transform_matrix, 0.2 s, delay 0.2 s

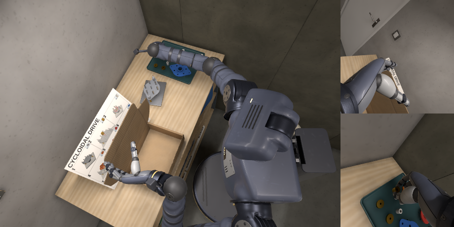R 463 -696 66, 1 -4 -100, 5 -100 4, 1, tips 15 44 124, 15 75 125, 6 45 63, -10 42 56, -22 42 51. L 491 7 448, 54 -84 -5, -80 -53 27, 96, tips 15 12 123, 21 -106 124, 4 -106 125, -13 -107 122, -28 -104 102. Base. Camera 232 179 1198, 11 -39 -91, -99 -3 -11
right matrix: 0.999 0.045 0.008 0.463 0.046 -0.998 -0.044 -0.696 0.006 0.044 -0.999 0.066; gripper: 0.001; thumb: 0.015 0.044 0.124; index: 0.015 0.075 0.125; middle: 0.006 0.045 0.063; ring: -0.010 0.042 0.056; little: -0.022 0.042 0.051
left matrix: 0.255 -0.804 0.537 0.491 0.101 -0.530 -0.842 0.007 0.962 0.269 -0.054 0.448; gripper: 0.096; thumb: 0.015 0.012 0.123; index: 0.021 -0.106 0.124; middle: 0.004 -0.106 0.125; ring: -0.013 -0.107 0.122; little: -0.028 -0.104 0.102
base: 0.000 0.000 0.000

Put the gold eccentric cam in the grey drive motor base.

right matrix: 0.941 0.337 0.020 0.468 0.337 -0.941 -0.043 -0.661 0.004 0.047 -0.999 0.086; gripper: 0.000; thumb: 0.016 0.057 0.119; index: 0.016 0.061 0.123; ring: -0.010 0.042 0.057; little: -0.021 0.042 0.051
left matrix: 0.255 -0.804 0.537 0.491 0.101 -0.531 -0.842 0.007 0.962 0.269 -0.054 0.448
